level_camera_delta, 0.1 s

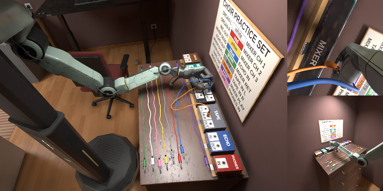R 272 704 620, 59 23 -77, 80 -2 61, 0, tips 21 44 128, 24 70 131, 8 54 76, -13 52 67. Base. Camera 797, -9 76 65, 99 12 0

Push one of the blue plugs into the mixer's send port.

R500515500500500501500t504519489i504481488m500499501r500500500 B500500500
